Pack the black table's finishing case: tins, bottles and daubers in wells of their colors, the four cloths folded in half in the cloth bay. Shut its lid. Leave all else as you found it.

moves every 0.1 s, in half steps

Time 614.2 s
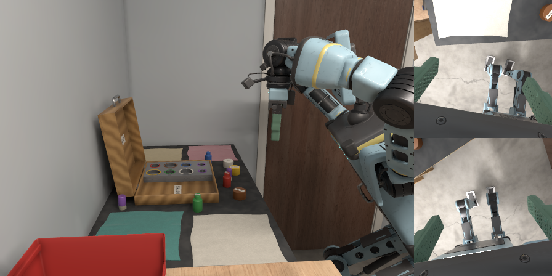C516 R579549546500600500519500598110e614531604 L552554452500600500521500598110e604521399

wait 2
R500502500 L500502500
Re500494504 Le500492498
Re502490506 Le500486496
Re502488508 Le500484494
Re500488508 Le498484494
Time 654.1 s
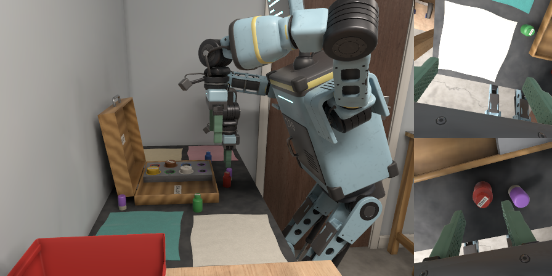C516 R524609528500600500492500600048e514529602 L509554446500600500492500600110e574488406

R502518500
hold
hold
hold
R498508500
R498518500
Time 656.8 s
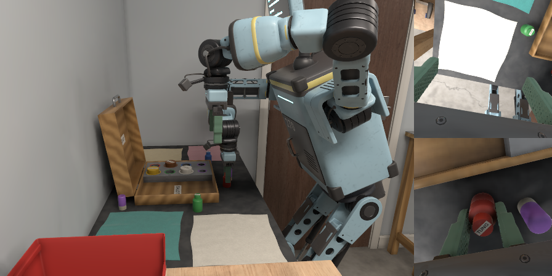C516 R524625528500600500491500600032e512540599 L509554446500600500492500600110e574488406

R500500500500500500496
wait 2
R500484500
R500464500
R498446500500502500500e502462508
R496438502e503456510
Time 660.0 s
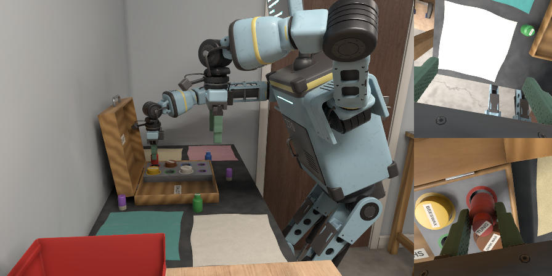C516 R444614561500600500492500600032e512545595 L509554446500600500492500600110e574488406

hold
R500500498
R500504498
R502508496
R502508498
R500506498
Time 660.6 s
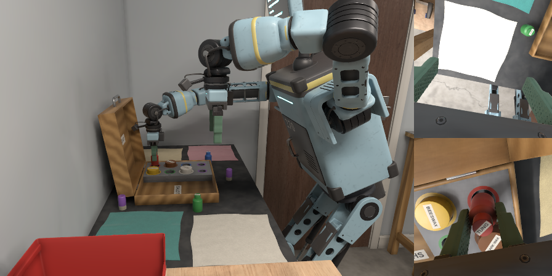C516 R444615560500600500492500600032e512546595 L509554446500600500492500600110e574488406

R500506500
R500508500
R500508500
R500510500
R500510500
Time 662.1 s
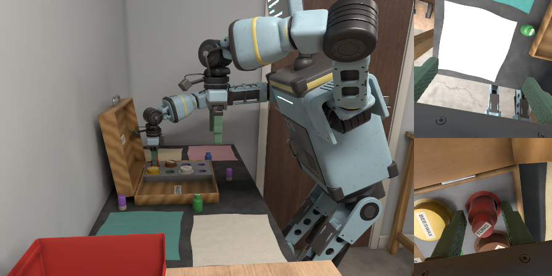C516 R444620560500600500492500600046e512549593 L509554446500600500492500600110e574488406

hold
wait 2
R500482500
R500462500
R500444498
R506436492
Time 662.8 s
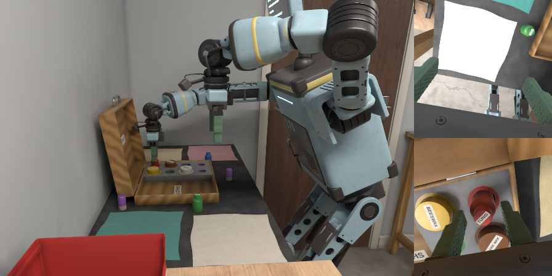C516 R444613560500600500492500600046e512545595 L509554446500600500492500600110e574488406

R520440469
R533454446
R544476430e498472492
R548492425
R551500421
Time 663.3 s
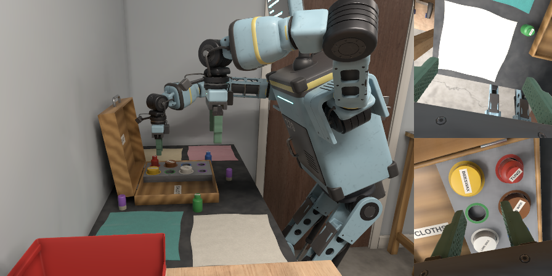C516 R453603546500600500492500600046e512536595 L509554446500600500492500600110e574488406

R549500421
R549500421
R551500421
R551500421
R551500421
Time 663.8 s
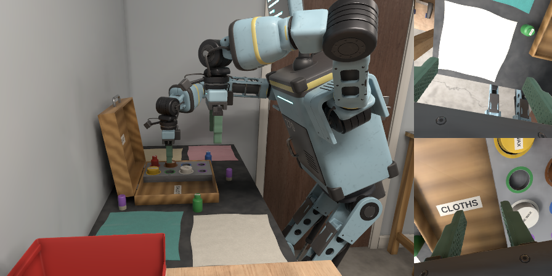C516 R467603524500600500492500600046e512535587 L509554446500600500492500600110e574488406

R549500421
R549500421
R551500421e507494444
R551500423e509492442
R549500423
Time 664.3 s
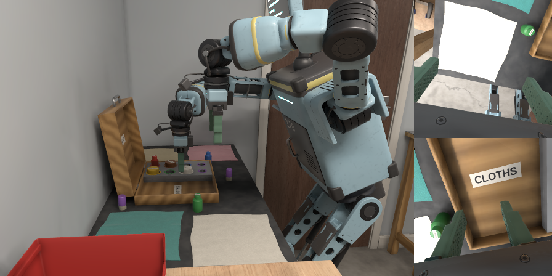C516 R481603503500600500492500600046e513534572 L509554446500600500492500600110e574488406

R549500421500500500503
R549500421
R548506425
R540518440
R527530457
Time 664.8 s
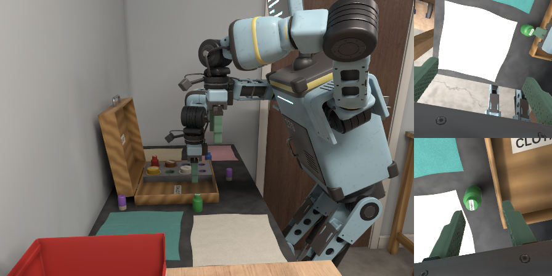C516 R494605483500600500492500600049e518536555 L509554446500600500492500600110e574488406

R513534479
R504528492
R500516500
hold
R500500500
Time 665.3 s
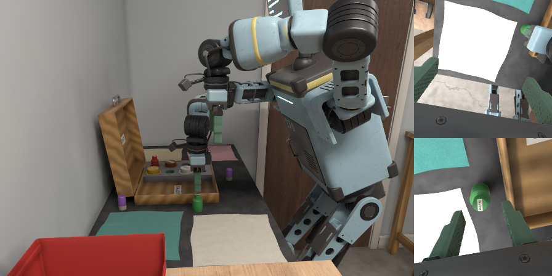C516 R496611480500600500492500600049e519540552 L509554446500600500492500600110e574488406

hold
R500502500
R500508500
R500516498
R500524496
R502532496e502532496
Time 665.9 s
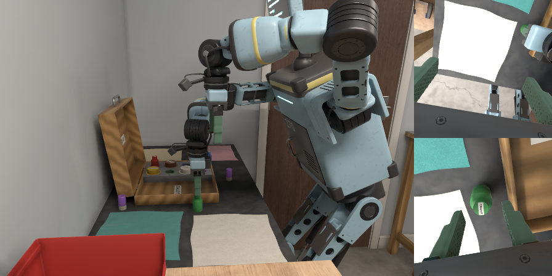C516 R496614480500600500492500600049e520542552 L509554446500600500492500600110e574488406

R502536496e504536500
R500538498
R500534498
R500530498
R500522500e502524500
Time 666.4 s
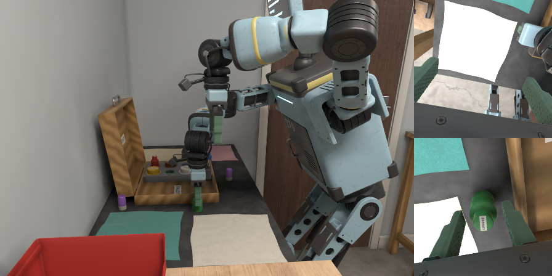C516 R496624479500600500492500600049e521550550 L509554446500600500492500600110e574488406

R500514500e502522504
R500508500
hold
hold
R500500500500498500496
hold
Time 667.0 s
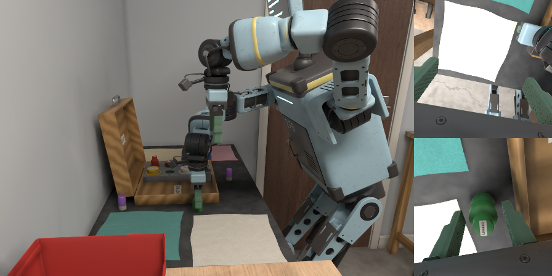C516 R496625479500600500491500600046e521553550 L509554446500600500492500600110e574488406

R500500500500500500496
R500500500500500500496
R500500500500500500496
R500500500500500500496
R500500500500500500496
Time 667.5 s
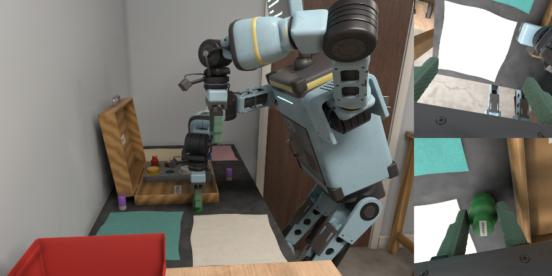C516 R496625479500600500491500600037e521553550 L509554446500600500492500600110e574488406

R500500500500500500496
R500500500500500500496
hold
R500500500500500500496
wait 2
R500482500
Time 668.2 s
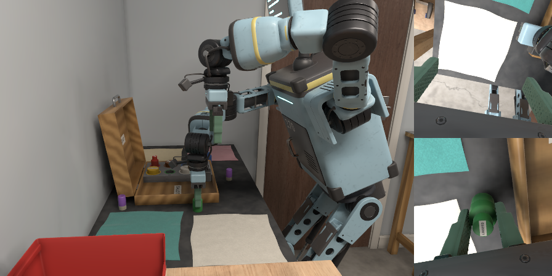C516 R496625479500600500491500600032e521553550 L509554446500600500492500600110e574488406

R500462500
R500444502
R498436506
R487434523
R475444547500502500500
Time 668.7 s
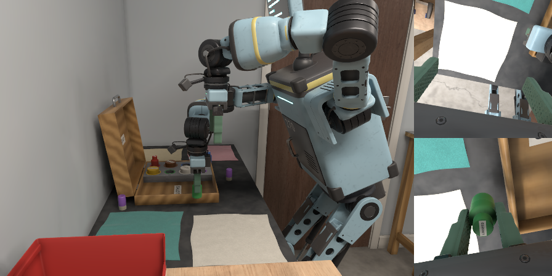C516 R495611481500600500491500600032e519544554 L509554446500600500492500600110e574488406

R468468566
R461490578
R459498582
R459500582
R459500582
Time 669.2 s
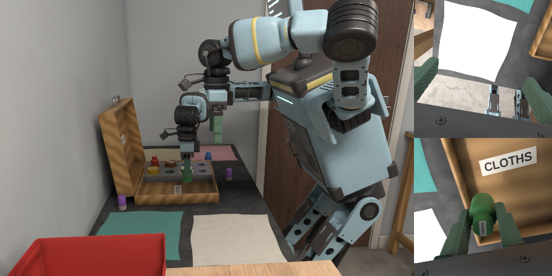C516 R486606499500600500492500600032e513541573 L509554446500600500492500600110e574488406

R459500582
R459500582
R459502580
R459500580
R461500582
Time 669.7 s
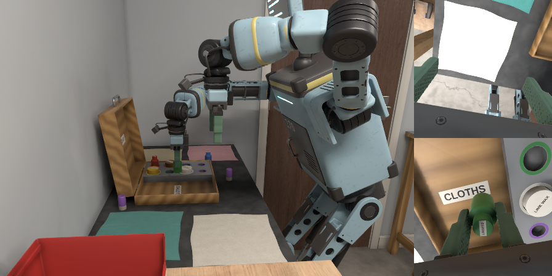C516 R473607523500600500492500600032e512541591 L509554446500600500492500600110e574488406

R459500582
R461504578
R468514564
R475524549
R486528527
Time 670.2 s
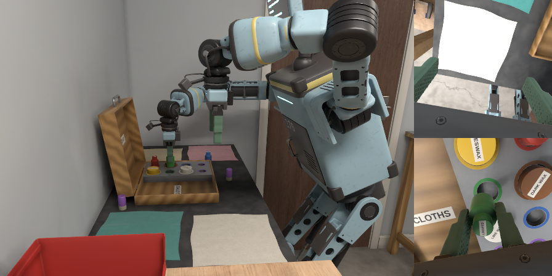C516 R464609542500600500492500600032e513543602 L509554446500600500492500600110e574488406

R495526510
R500516502
hold
hold
R500500498
hold
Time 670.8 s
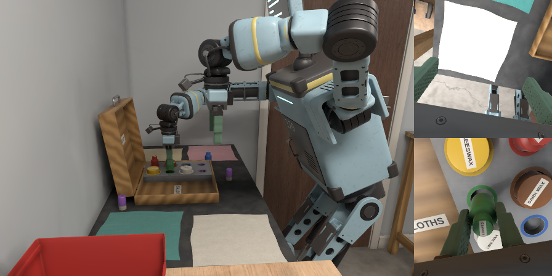C516 R463613543500600500492500600032e513545602 L509554446500600500492500600110e574488406

R500504498
R498508498
R498510498
R500510500
R502508500
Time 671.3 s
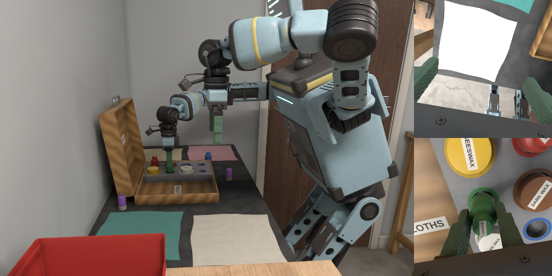C516 R463615543500600500492500600032e513546601 L509554446500600500492500600110e574488406

R500508500
R500508500
R500510500
R500510500
R500510500
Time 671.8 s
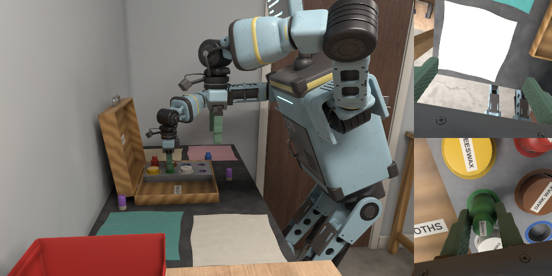C516 R463618543500600500492500600032e513547601 L509554446500600500492500600110e574488406

R500508500
R500508500
R500510500
R500510500
hold
hold
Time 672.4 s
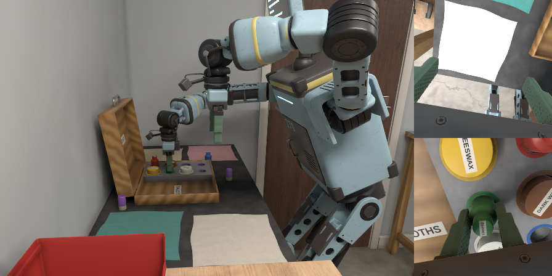C516 R463620543500600500492500600032e513548601 L509554446500600500492500600110e574488406

hold
R500500500
hold
hold
hold
R500500500500500500514
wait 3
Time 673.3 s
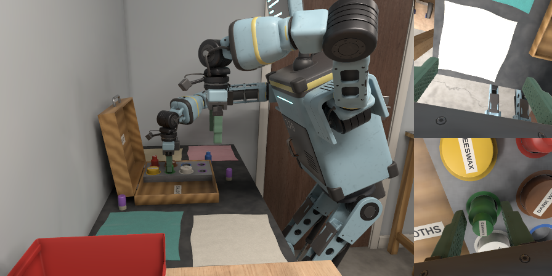C516 R463620543500600500492500600046e513548601 L509554446500600500492500600110e574488406

hold
hold
R500486500
R500468500
R502448502
R508436508500498498500
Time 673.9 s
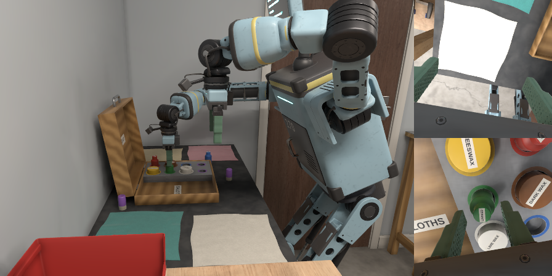C516 R463612543500600500492500600046e513545602 L509554446500600500492500600110e574488406

R522442529
R541458550
R552478565
R558492570
R560500570
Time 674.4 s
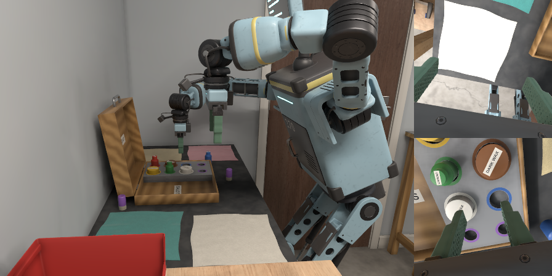C516 R476604559500600500491500600046e518539620 L509554446500600500492500600110e574488406

R558500570
R558500570
R560500572e550492575
R560502572
R560502570500500498503
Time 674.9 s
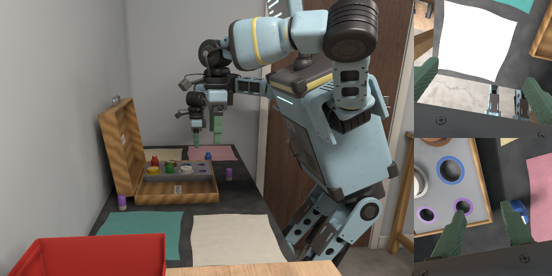C516 R492604578500600500491500600046e531538642 L509554446500600500492500600110e574489405

R558502570
R556506567
R545518555500500500500
R532530538
R517532519
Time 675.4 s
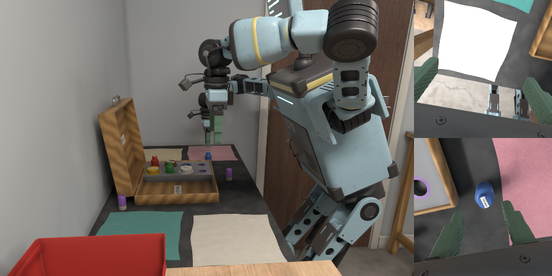C516 R503608593500600500491500600049e546541656 L509554446500600500492500600110e574489405

R506528506
R500516500
hold
R500500500
hold
R500502500
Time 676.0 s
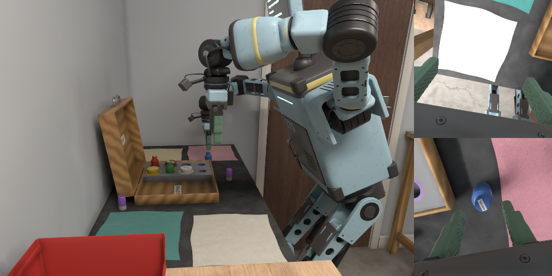C516 R504611593500600500491500600049e547542656 L509554446500600500492500600110e574489406

R500508500
R500516500
R500524500
R500530500e494502496
R500534500
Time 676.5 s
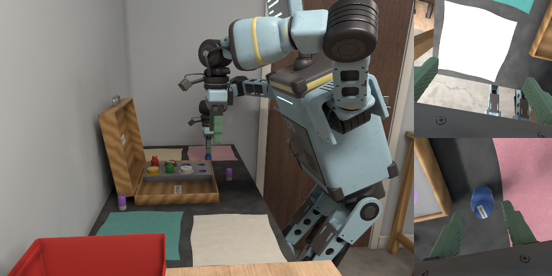C516 R504617593500600500491500600049e546543656 L509554446500600500492500600110e574489406

R500536500
R502534500
R502528500
R500520498
R500514500
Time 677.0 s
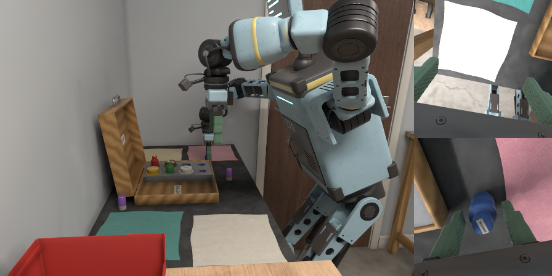C516 R504625593500600500491500600049e545546655 L509554446500600500492500600110e574489406

hold
hold
R500500500500500500496
hold
R498500498500500500496
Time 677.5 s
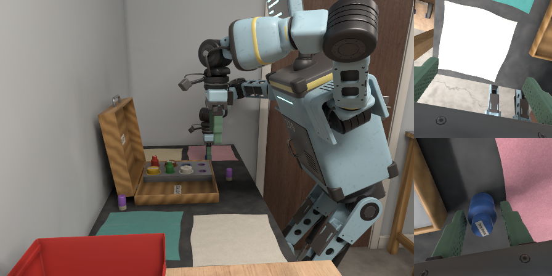C516 R504625593500600500491500600041e545546655 L509554446500600500492500600110e574489406

hold
R500500500500500500496
hold
R500500500500500500496
R500500500
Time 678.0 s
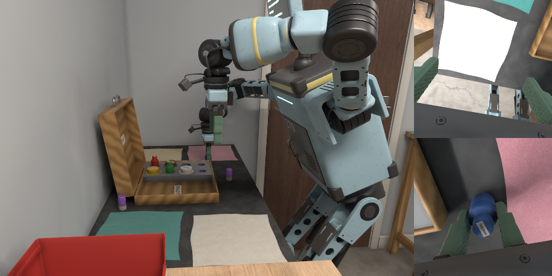C516 R504625593500600500491500600033e545546654 L509554446500600500492500600110e574489406

R500500500500500500496
hold
hold
hold
R500484500500500500496
R500466500
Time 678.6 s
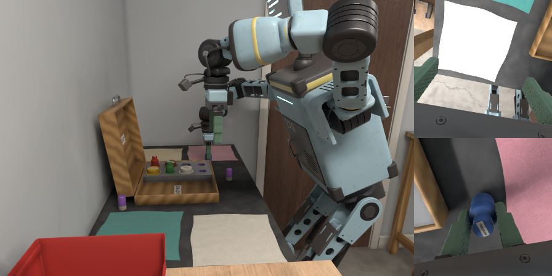C516 R504624593500600500491500600032e545546655 L509554446500600500492500600110e574489406

R500448500
R498440496500502500500
R487436483
R472444468
R457464453
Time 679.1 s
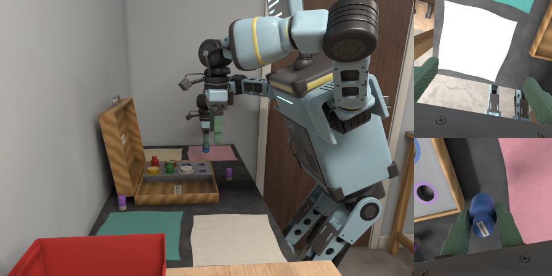C516 R500608588500600500492500600032e543541653 L509554446500600500492500600110e574489406

R447486443e441486446
R444498437
R444500437500500502500
R445502439
R445502441
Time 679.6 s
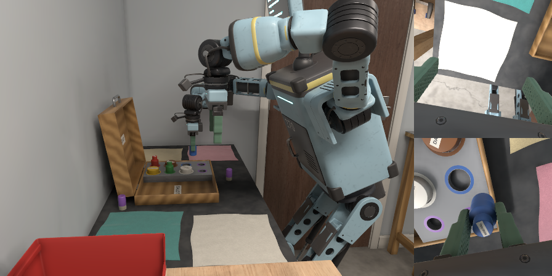C516 R485607571500600500492500600032e528540637 L509554446500600500492500600110e574488406

R455512449
R468522462
R483526481
R492522494
R498514500
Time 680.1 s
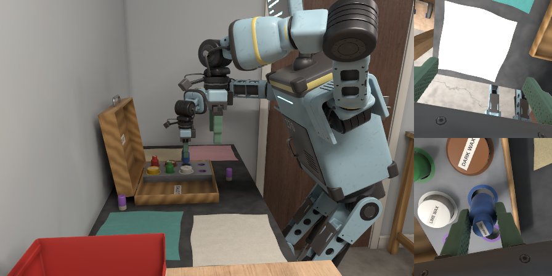C516 R479612564500600500492500600032e522543628 L509554446500600500492500600110e574488406

hold
hold
hold
R500502500
R500506500
R500510500
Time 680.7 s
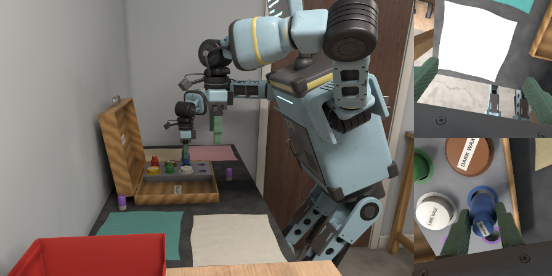C516 R479614564500600500492500600032e522543628 L509554446500600500492500600110e574488406

R500510500
R500508498
R500506498
R500508500
R500510500
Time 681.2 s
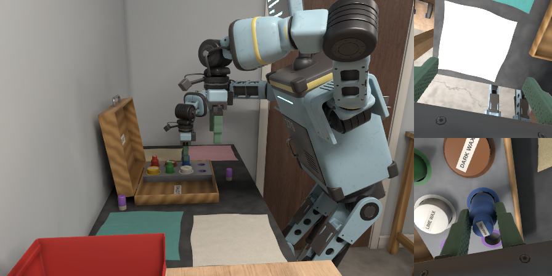C516 R479616564500600500492500600032e521545627 L509554446500600500492500600110e574488406

R500510500
R500510500
R500510500
R500510500
R500508500
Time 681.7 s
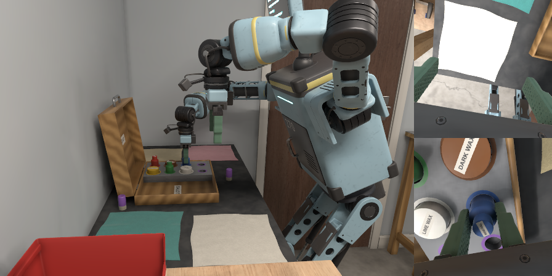C516 R479619564500600500492500600032e521546627 L509554446500600500492500600110e574488406

R500508500
R500506500
hold
R500502500
hold
hold
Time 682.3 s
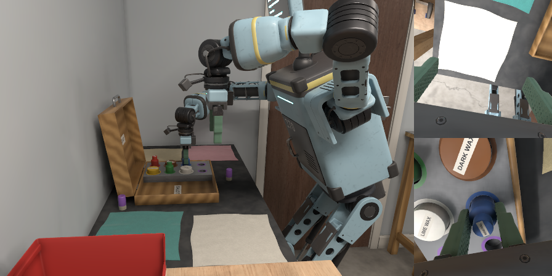C516 R479620564500600500492500600032e521547627 L509554446500600500492500600110e574488406

R500502500500500500514
hold
hold
hold
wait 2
R500482500
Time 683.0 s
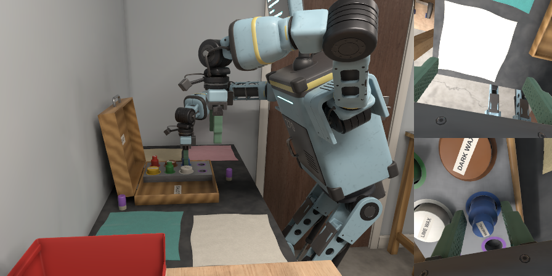C516 R479620564500600500492500600046e521547627 L509554446500600500492500600110e574488406

R500464500
R504446498
R512440495e500464502
R535446484502498500500
R562462476
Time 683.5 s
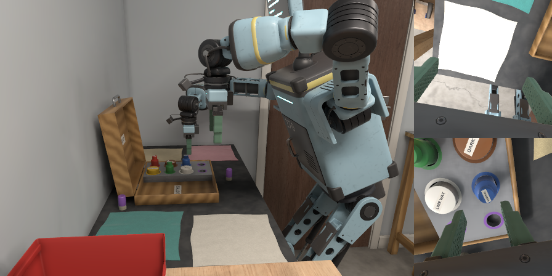C516 R484606561499600501491499600046e522539628 L509554446500600500492500600110e574488406

R576482468
R580494467500500498497
R582500465498500498497
R582502465
R582502465500500500500e491496483
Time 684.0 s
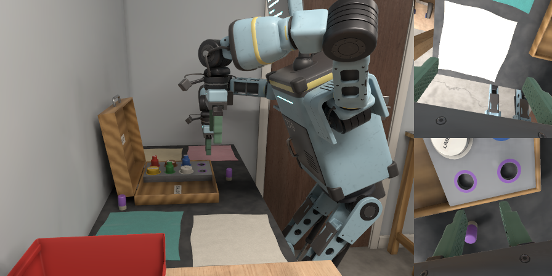C516 R507605553500600500491500600043e522539628 L509554446500600500492500600110e574488406

R582500465e487494475
R580502465e486500471
R576510466e486506469
R560526475
R539536484
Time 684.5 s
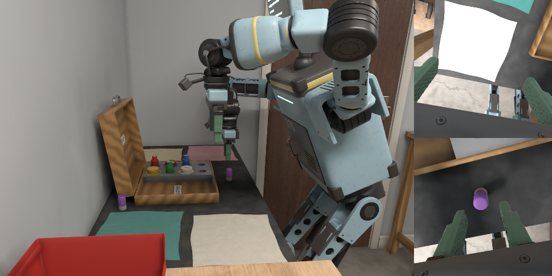C516 R526608545500600501491499600043e518539621 L509554446500600500492500600110e574488406

R520538493
R506528498
R500516500
hold
hold
hold
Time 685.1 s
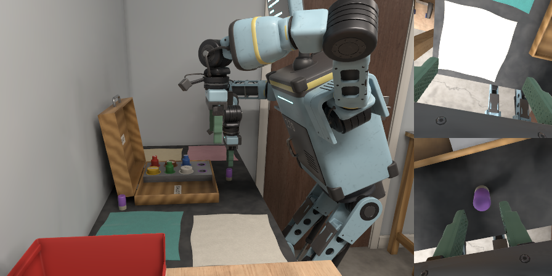C516 R527613544500600500491500600043e518544619 L509554446500600500492500600110e574488406

R498506500
R498514500
R498522500
R498526498
R500530498
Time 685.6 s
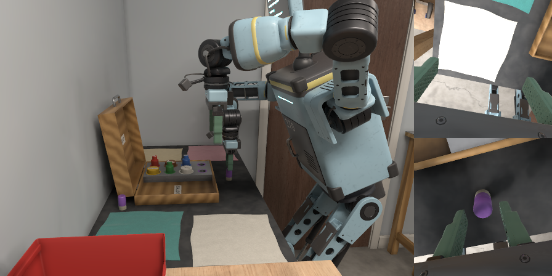C516 R527618544500600500491500600043e518546619 L509554446500600500492500600110e574488406

R498532500
R498530500498502500500
R500524500
R500518500500500500500
R500512500
